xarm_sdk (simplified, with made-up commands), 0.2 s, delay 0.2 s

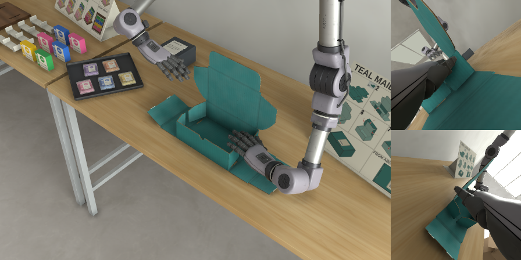R 170 -259 961, -3 8 -100, -29 95 9, 30, tips 57 103 74, 30 143 97, 5 153 102, -20 145 97, -44 122 85. L 167 150 816, -4 -59 -80, 19 79 -59, 28, tips 56 -104 74, 30 -141 99, 5 -154 102, -20 -145 98, -45 -123 84. Base. Camera 1032 788 1915, -52 -53 -67, -72 70 0
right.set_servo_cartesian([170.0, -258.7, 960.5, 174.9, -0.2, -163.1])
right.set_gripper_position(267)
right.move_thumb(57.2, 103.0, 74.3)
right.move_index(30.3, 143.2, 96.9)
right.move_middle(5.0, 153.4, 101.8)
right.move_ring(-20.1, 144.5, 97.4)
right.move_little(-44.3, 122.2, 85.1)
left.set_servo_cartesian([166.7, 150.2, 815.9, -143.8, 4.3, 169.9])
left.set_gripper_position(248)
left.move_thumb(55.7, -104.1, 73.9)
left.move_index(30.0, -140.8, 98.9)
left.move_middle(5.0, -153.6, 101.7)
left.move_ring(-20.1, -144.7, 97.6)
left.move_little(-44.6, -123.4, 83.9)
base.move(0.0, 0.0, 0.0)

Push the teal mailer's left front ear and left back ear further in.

right.set_servo_cartesian([205.7, -269.5, 943.6, 189.4, -0.3, -169.0])
right.set_gripper_position(261)
right.move_thumb(55.8, 103.5, 74.3)
right.move_index(30.8, 142.8, 97.3)
right.move_ring(-20.5, 144.6, 97.3)
right.move_little(-44.1, 121.8, 85.6)
left.set_servo_cartesian([160.5, 146.7, 803.0, -145.9, 3.0, 170.2])
left.set_gripper_position(127)
left.move_thumb(43.9, -107.4, 74.1)
left.move_index(29.1, -136.2, 104.6)
left.move_middle(5.0, -153.1, 101.2)
left.move_ring(-20.3, -144.0, 97.7)
left.move_little(-42.5, -114.2, 94.1)
base.move(0.0, 0.2, 0.0)
